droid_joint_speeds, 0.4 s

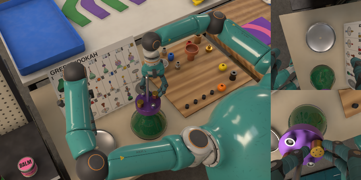R joints 130 29 -71 85 -67 91 27, 415 110 212, -20 12 -97, -51 -86 1, 22, tips 0 -20 145, 12 19 147, -12 20 147. L joints 131 103 -81 103 -70 103 10, 453 404 274, 1 0 -100, 93 -36 1, 126, tips 0 75 145, 12 -74 147, -12 -74 147. Torso joints 349. Base. Camera -228 661 1231, 53 -37 -76, -63 -78 -5

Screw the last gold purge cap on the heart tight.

[0.07, 0.16, -0.10, 0.24, -0.01, -0.25, 0.77, 0.96, 0.000, 0.009, -0.003, 0.000, -0.005, -0.002, 0.000, -0.004, 0.000, 0.01, 0.00, 0.01, 0.00, 0.00, 0.01, 0.00, 0.00, 0.000, 0.000, 0.000, 0.000, 0.000, 0.000, 0.000, 0.000, 0.000, -0.003, 0.000, 0.000, 0.000]
